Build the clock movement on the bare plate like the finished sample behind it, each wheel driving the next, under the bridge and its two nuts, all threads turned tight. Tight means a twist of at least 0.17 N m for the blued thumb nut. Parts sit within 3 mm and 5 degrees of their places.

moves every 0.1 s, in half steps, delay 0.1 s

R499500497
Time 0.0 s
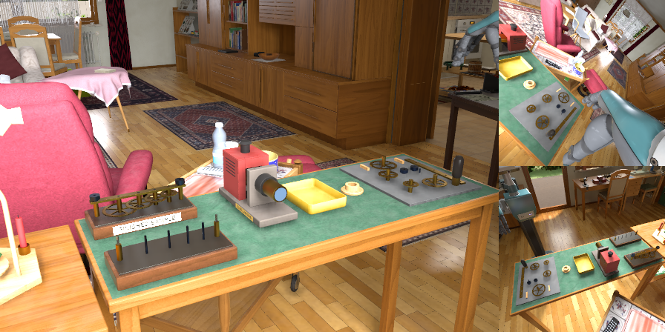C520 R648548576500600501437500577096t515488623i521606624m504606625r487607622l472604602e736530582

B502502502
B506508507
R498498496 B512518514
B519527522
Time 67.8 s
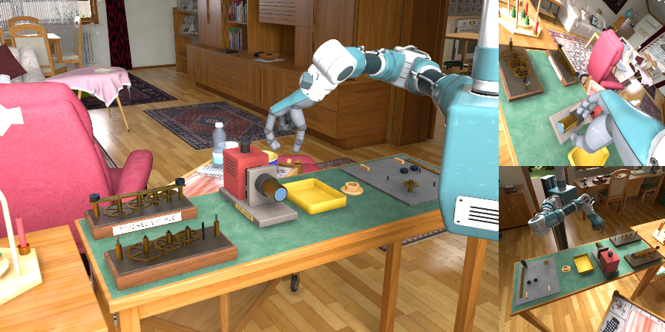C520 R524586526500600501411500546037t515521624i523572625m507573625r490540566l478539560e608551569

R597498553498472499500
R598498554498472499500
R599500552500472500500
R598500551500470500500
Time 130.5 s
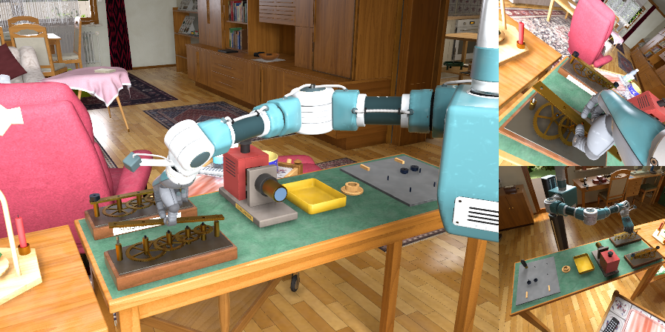C520 R454615484496600498455500590006t518532607i518560608m507545563r490542556l478542551e534563514

R504498498500494500500
hold
R503496499500496500500
R501496498500496500500
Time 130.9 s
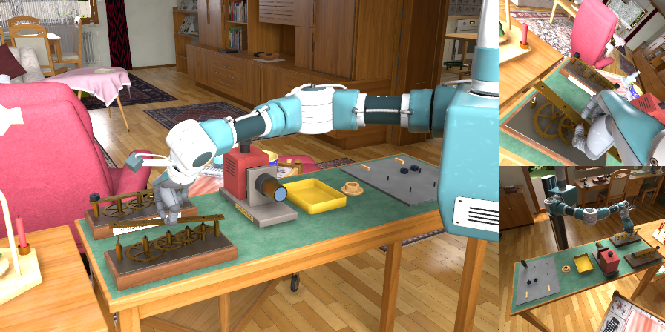C520 R455615484496600498453500588006t518531607i518560608m507545563r490542556l478542551e534563515

R501496498500496500500
R503498499500496500500
R503498499500496500500
R502498501500496500500
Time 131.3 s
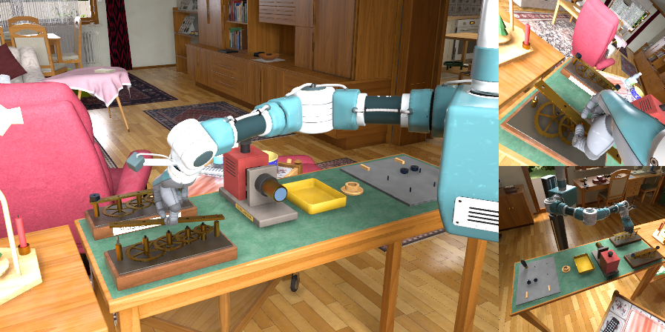C520 R455615484496600498451500587006t519531607i518560608m507545563r490542556l478542551e535563515

R503498499500496500500
hold
hold
hold
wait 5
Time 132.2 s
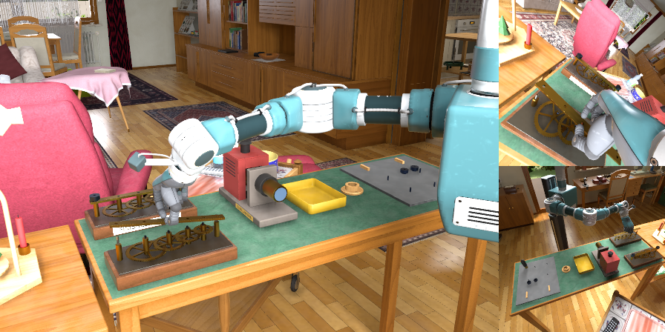C520 R455615484496600497450500586006t519531607i518560608m507545563r490542556l478542551e535563516

R501498498500500500500
R500498500500502500500
hold
R501498498502502501500
hold
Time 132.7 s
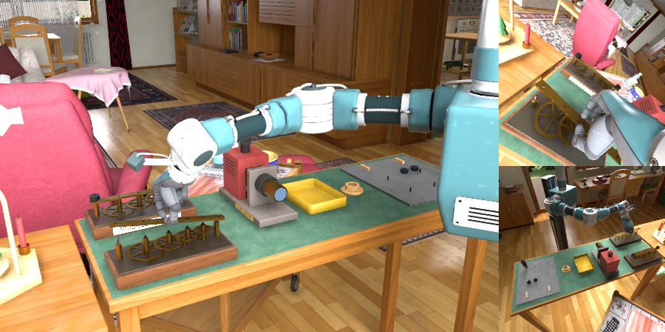C520 R455615484496600498451500587006t519531607i518560608m507545563r490542556l478542551e535563515

R503498499500502500500
R503496499500502500500
R503498499500502500500
R501498498500502500500
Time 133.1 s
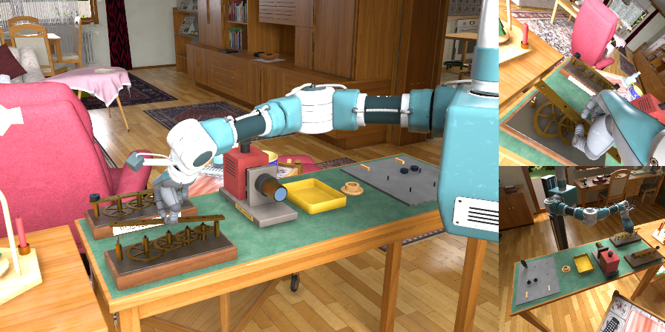C520 R455615484496600498452500588006t518531607i518560608m507545563r490542556l478542551e534563515

R501498498500502500500
R501498498500502500500
R501498498500502500500
R501498498500502500500
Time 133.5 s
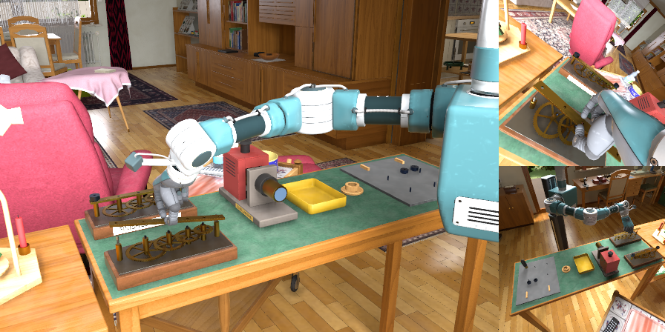C520 R455615484496600498454500589006t518531607i518560608m507545563r490542556l478542551e534563514

R501498498500502500500
R503496499500504500500
R503494499
R502488497
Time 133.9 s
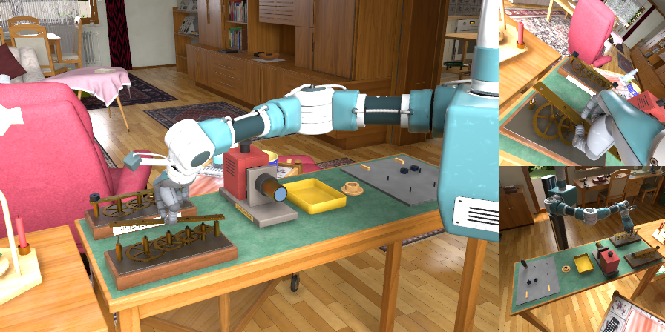C520 R455615484496600498456500590006t518531607i518560608m507545563r490542556l478542551e534563514

R501484498
R501484498
R503488499
hold
